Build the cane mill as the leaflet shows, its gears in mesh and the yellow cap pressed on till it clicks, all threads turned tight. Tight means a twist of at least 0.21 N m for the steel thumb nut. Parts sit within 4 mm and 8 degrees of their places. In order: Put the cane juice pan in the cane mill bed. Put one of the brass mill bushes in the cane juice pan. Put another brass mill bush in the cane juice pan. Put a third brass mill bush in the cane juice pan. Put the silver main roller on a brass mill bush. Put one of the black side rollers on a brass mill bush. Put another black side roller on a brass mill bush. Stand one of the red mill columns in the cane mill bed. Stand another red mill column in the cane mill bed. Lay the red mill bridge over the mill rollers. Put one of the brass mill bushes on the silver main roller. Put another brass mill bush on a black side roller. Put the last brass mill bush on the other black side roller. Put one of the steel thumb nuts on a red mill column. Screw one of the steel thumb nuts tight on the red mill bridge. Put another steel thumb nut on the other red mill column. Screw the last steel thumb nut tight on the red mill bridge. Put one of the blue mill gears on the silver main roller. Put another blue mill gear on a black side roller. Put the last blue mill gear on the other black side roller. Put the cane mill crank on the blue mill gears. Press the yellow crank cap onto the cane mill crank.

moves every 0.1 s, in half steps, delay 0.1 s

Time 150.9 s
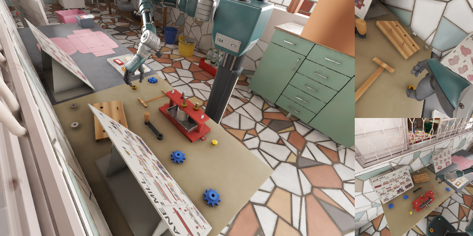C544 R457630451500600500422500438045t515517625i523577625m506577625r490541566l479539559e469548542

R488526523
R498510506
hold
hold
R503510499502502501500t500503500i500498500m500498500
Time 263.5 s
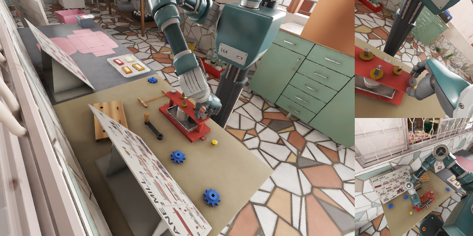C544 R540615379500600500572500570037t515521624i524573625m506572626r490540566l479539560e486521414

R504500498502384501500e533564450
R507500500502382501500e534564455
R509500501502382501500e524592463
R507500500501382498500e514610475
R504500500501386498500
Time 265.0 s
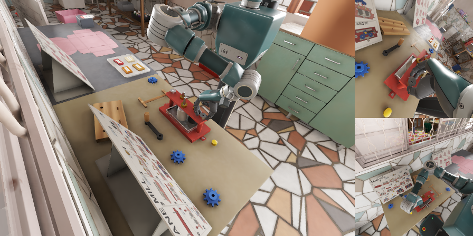C544 R540615379500600501423500563025t515526625i524567625m506565626r490540566l479539560e495542401

R502500501500504500500t500499500i500495500m500494499
R502500501500524500500t500502500i500499500m500498499
R503500499500550500500t501510498i499497499m500496498r500500499l500500499
R503500499499582502500t502518495i499495498m500493497r500500497l501500497
R502502501499606502500t503520494i499492498m500490496e465558525
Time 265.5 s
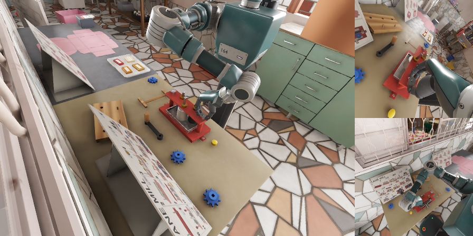C544 R540615379500600500447500585022t514528624i524565625m506564626r490540565l479539559e494544402

R500500500500620500500i499491497r500500497l501501497e455528533
R499500502500622500500i498490497m499489495r500500497l501501497
R500500500499622502500t503519494m499490496
R499500502498622499500m499489496r500500497l500500498e432524568
R499500502498622499500
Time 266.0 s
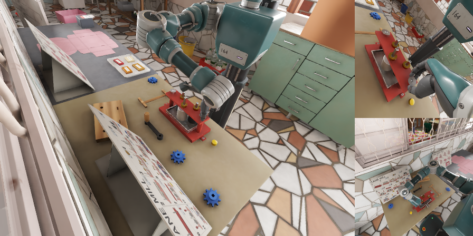C544 R540615378499600501550500587020t514528624i524564625m506563625r490540560l479540554e480550414

R499500502497622501500r500501497l500500498
R501500503499622502500
R501500503497622501500
R499500502498618499500t504519495r499501498l500501499
R502500501498612499500e469432566
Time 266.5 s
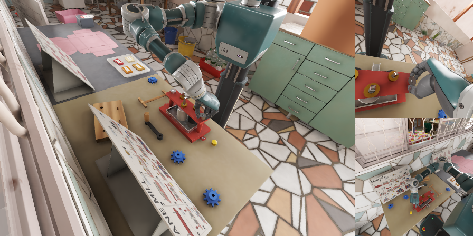C544 R540615378499600501600501496020t514528624i524564625m506563626r490541557l479540552e465548436

R502500501498584499500e490414534
R503500502500548500500t504519494r500502499l500501499e503426509
R503500502499528502500
R503500502499522502500e514444493
R502500504499522502500
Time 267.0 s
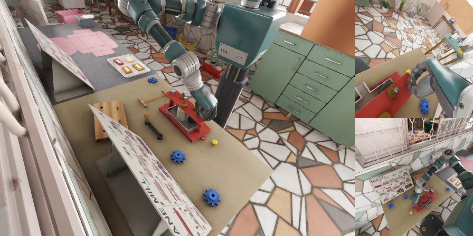C544 R539615378500600501587500451020t515528624i524565625m506563626r490543556l478542551e466530439

R503500502499522502500e524436485
R509500504500522500500e551406466
R507500504500520500500e590370446
R505500503502522501500
R503500502502524501500e603406452
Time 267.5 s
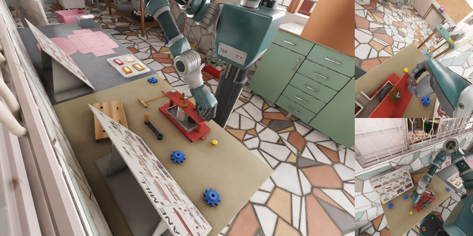C544 R540615378501600501576500435021t515528624i523564625m506562626r490543556l478542551e483503429

R503500502500524500500e562452474
R501500503499522502500e524484489
R502500504499522502500e510494495
R503500502501522503500e510494495
R503500502502522501500
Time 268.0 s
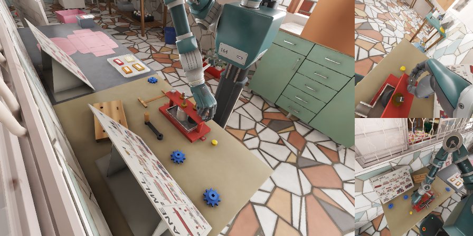C544 R539615378500600500561500420020t515528624i523564625m506562626r490543556l478542551e492496426

R503500502502522501500e514494493
R503502502500522500500
R503500502500522500500
R503500502500522500500
R503502502501522503500
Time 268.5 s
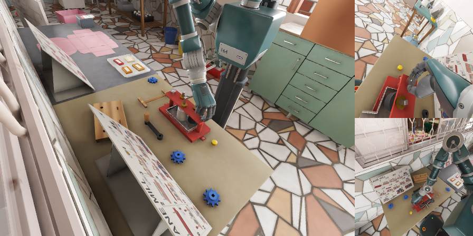C544 R539615378501600500543500410020t516528624i523564625m506562626r490543556l478542551e497494423

R503500502501524503500
R504500500500536500500e531494482
R504500500500564500500e527502477
R504500500500588500500e515520469
R506502499499602502500e489548462
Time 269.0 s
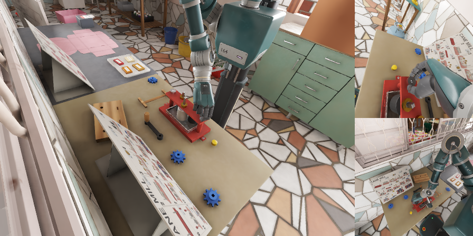C544 R539615378501600500499500400020t516528624i523564625m506562626r490543556l478542551e503494418

R504502498499610502500e459586457
R504502498502616501500t502520494m500492496e443626451
R504500498502620501500e444660450
R504500500502604501500e464650460
R503500499502578501500e480620475
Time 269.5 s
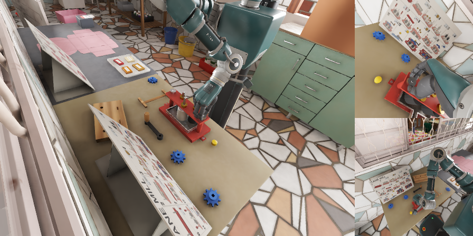C544 R539615379500600501416501446021t514527624i523564625m506562625r490543556l478542551e492525407

R503500499499546502500e489574488
hold
hold
Rt505520494i499492498
hold
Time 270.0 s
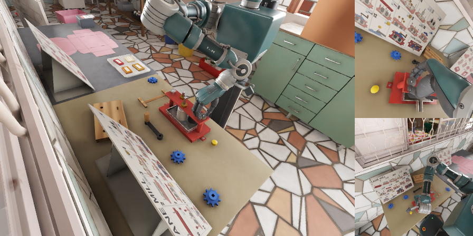C544 R539615379500600500407500464021t514527624i523564625m506562625r490543556l478542551e491534406

hold
R504500498500506500500t502512497i499495498m500495498
R504500498500510500500t500502500i500499500m500499500
Rt499499500i500501500m500501500
Rt500499500i500502500m500501500
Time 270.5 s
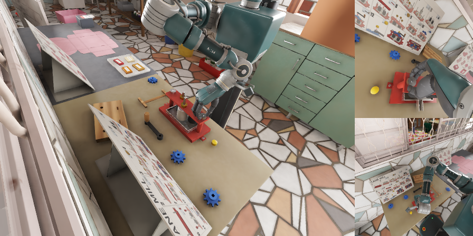C544 R539615379500600500405500468023t514526625i524565625m506564626r490543556l478542551e491534405

R503500499500494500500t501499500i500502500m500502500
R503500499500484500500t501498500i500503500m500503500
R502500501500466500500t501494499i500506500m500509499r500498502l500499502
R502500501500444500500r500499504l500499503
R502500501500416500500t501498500m500505500r500498507l501497504e460464543
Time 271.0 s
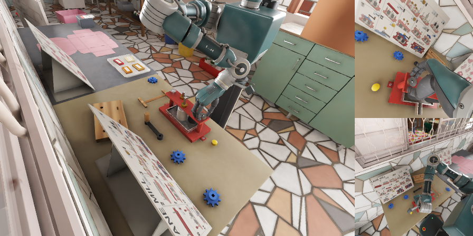C544 R540615378500600501415500447036t514521624i524571625m506572625r490542558l478541553e488532408

R502500501501394498500l501499505e433480571
R501498503501384498500r500500504
R501500503498382499500m500499500r500500502l500500503
R503498502498384499500r500500502e446462594
R504498500499386497500l500500502
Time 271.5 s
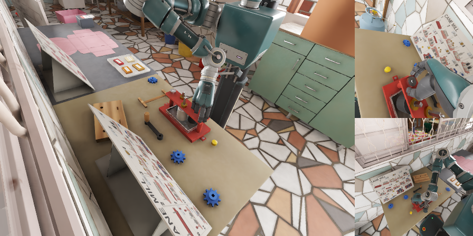C544 R539615379499600501499501400036t515521624i524572625m506573625r490541564l478539558e473525429

R503498499499396497500e501428546
R504498498499406497500r500499501
R504498498499412497500
R502498497499412497500
R499496497498414499500e591434447
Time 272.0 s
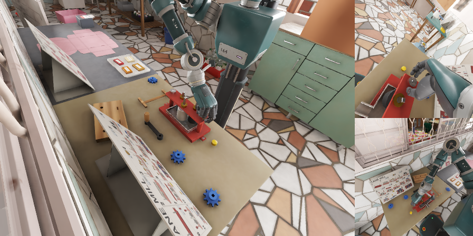C544 R540615379500600500575500434036t515521624i524572625m506572625r490540566l478539559e484503428

R501496498500406500500e561476454
R502500504503394499500e523518458
R500502504503386499500e494552461
R501502503502382501500e476578463
R502502501502382501500e469600463
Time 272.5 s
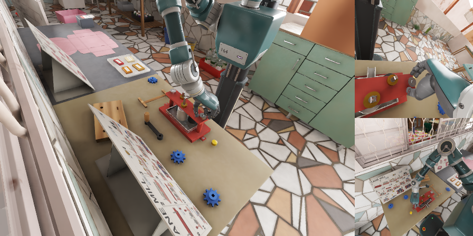C544 R540615379501600500597499524036t515521624i524572625m506572625r490540566l478539559e489508418

R503500499502382501500e476610460
R503500499500384500500e489614457
R504500498500384500500
R506500499500382500500e541558448
R510498499502380501500e529578459
